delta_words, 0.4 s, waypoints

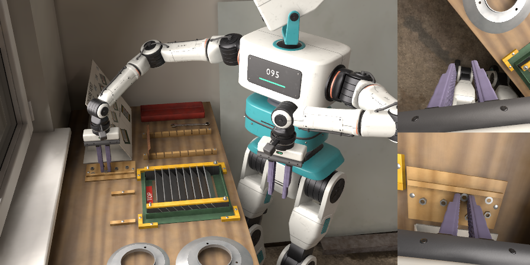R -363 1110 1569, 0 100 0, -99 0 -12, 15. L 226 917 1172, 0 100 1, -90 0 43, 31. Base. Camera 1135, 0 52 85, 100 1 0

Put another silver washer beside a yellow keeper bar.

R right 14 up 61 near 18 ccw 1 close 15 L right 1 away 1 tipaway 0 B500500500
